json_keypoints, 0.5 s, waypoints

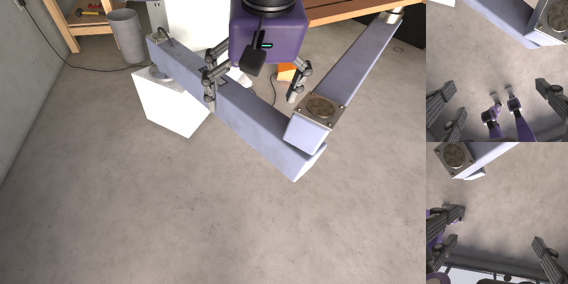R 457 -524 988, 0 0 -100, 0 -100 0, 128. L 519 -126 890, 11 -5 -99, -22 -97 3, 128. Camera 230 -11 1149, 60 -9 -79, -15 -99 0
{"right": {"points": [457.1, -524.6, 1107.8, 457.4, -450.2, 988.0, 457.5, -598.1, 987.6]}, "left": {"points": [506.8, -119.7, 1008.7, 502.8, -198.3, 891.7, 535.9, -54.2, 887.3]}}

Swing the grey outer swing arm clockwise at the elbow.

{"right": {"points": [455.3, -531.0, 1116.8, 455.3, -457.0, 996.8, 455.3, -605.0, 996.8]}, "left": {"points": [524.9, -220.8, 967.4, 516.0, -306.1, 855.5, 584.1, -174.9, 848.0]}}
